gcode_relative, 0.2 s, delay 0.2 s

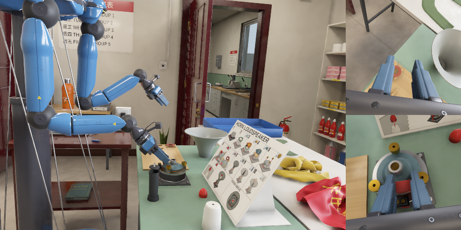R 508 -32 98, 70 19 -69, 26 -97 -1, 26. L 429 420 276, 56 45 -69, 70 -71 10, 32. Base. Camera 641 -1115 493, -10 98 -18, 99 11 5

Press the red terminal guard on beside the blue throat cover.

T1 G91 G1 X-14.7 Y3.5 Z-0.2 A-1.8 B-5.8 C0.1 S14.3
